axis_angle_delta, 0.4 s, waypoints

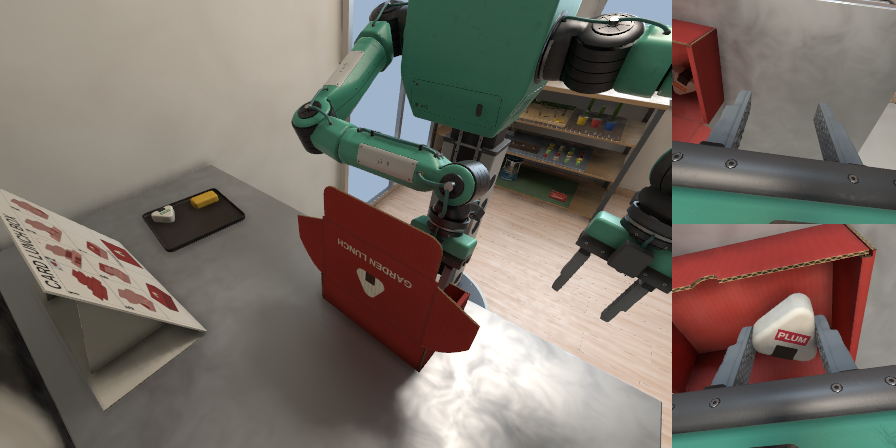R 517 190 97, 26 0 -97, 1 100 0, 54. L 454 412 185, 20 -14 -97, 4 99 -13, 60. Base. Camera 940 350 570, -58 -54 -62, -68 73 0

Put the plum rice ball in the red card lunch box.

right position: 0.0 0.0 -5.9; rotation: 0.94 -0.11 0.32 0.2; gripper: 5.3
left position: 0.0 0.0 0.0; rotation: 0.27 -0.96 0.04 0.5
base: 0.0 0.0 0.0
